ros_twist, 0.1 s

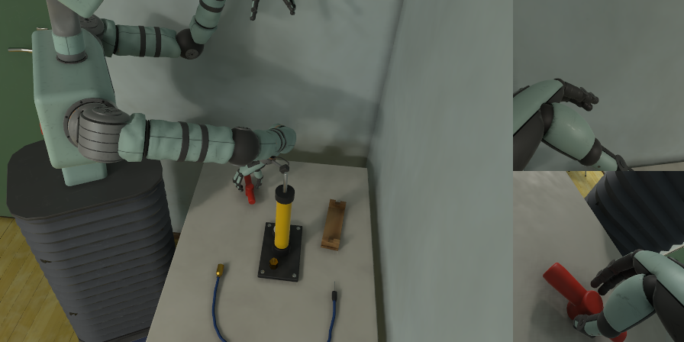R 432 -90 774, 0 0 -100, -98 22 0, 37, tips 13 14 104, 18 64 106, 4 64 105. L 523 -22 1300, -13 -80 -59, -94 28 -18, 81, tips 13 10 103, 18 -89 104, 3 -90 105. Base. Camera 96 -1040 1799, 26 68 -69, 94 -35 0

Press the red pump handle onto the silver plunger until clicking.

right_twist: {linear: {x: 0.001, y: -0.003, z: -0.024}, angular: {x: 0.00, y: 0.00, z: 0.00}}
right_gripper: {position: 0.029}
right_thumb: {thumb_x: 0.001, thumb_y: 0.019, thumb_z: 0.000}
right_index: {index_x: 0.000, index_y: -0.023, index_z: 0.000}
right_middle: {middle_x: 0.000, middle_y: -0.018, middle_z: 0.000}
left_twist: {linear: {x: 0.000, y: 0.000, z: 0.000}, angular: {x: 0.00, y: 0.00, z: 0.00}}
left_gripper: {position: 0.081}
left_thumb: {thumb_x: 0.000, thumb_y: 0.000, thumb_z: 0.000}
left_index: {index_x: 0.000, index_y: 0.000, index_z: 0.000}
left_middle: {middle_x: 0.000, middle_y: 0.000, middle_z: 0.000}
cmd_vel: {linear: {x: 0.000, y: 0.000}, angular: {z: 0.00}}
